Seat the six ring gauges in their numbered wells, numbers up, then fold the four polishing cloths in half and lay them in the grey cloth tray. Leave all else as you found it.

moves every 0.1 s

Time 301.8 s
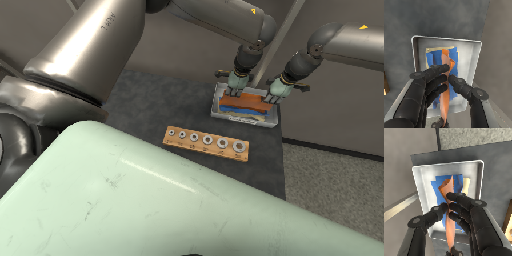C564 R587629355505598520477521405000t500491644i523506645m500509646r477507646e611528277 L546629364505598520523479595000t500509644i523493646m500491646r477494646e476526341

R500515508 L501515508
R500514510 L501514509
R502512511 L502513511
R502512511 L502512511
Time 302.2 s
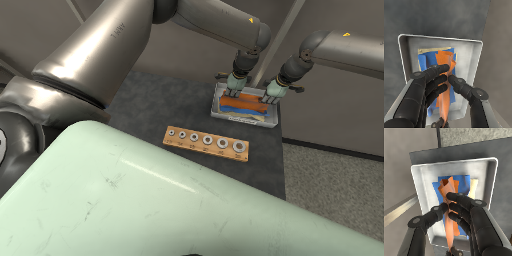C564 R588636360505598520477521405000t500491644i523506645m500509646r477507646e608532281 L547636369505598520523480595000t500509644i523493646m500491646r477494646e478531341

R502511512 L502511512
R502511512 L502511513
R502511513 L502512512
R502512513 L502511513
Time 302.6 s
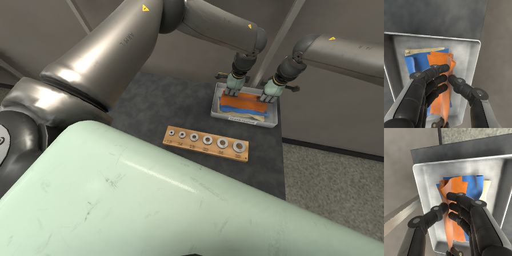C564 R589641366505598520477521405000t500491644i523506645m500509646r477507646e603537285 L549642374505598520523480595000t500509644i523493646m500491646r477494646e481536341

R502511513 L501511513
R502511512 L502511512
R502510511 L502511511
R502510511 L502509511
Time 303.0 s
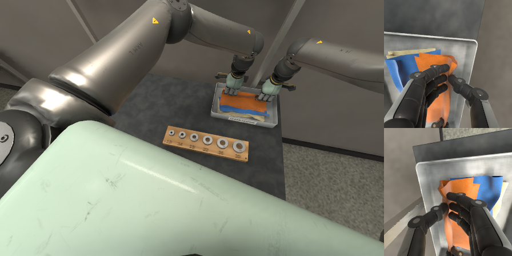C564 R591647371505598520477521405000t500491644i523506645m500509646r477507646e598542289 L550647380505598520523479595000t500509644i523493646m500491646r477494646e485541340

R502508510 L502508510
R501507508 L501507508
R501506506 L500506507
R501505505 L500505505
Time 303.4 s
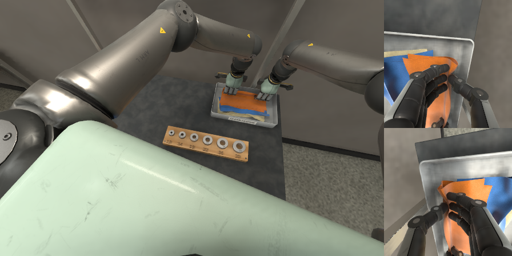C564 R592650375505598520477521405000t500491644i523506645m500509646r477507646e593547292 L551650384505598520523480595000t500509644i523493646m500491646r477494646e488545338

R500503503 L500503503
R500502502 L500502502
hold
hold
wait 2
